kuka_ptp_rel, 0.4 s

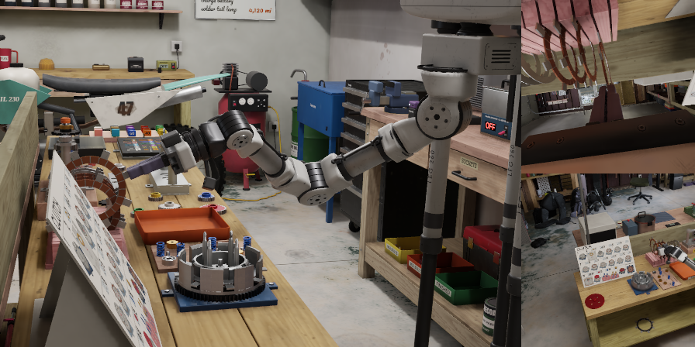R joints 55 54 -63 107 13 -69 37, 921 -121 185, 91 -19 -37, 18 98 -6, 1. Torso joints 674. Base. Camera 1329 1306 511, -43 -88 -22, -90 43 2

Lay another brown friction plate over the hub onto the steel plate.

PTP_REL {A1 1.60, A2 0.56, A3 -8.80, A4 8.10, A5 -8.81, A6 -5.33, A7 -5.11}
GRIP(0.2)
SET_torso({t1 -1.1})
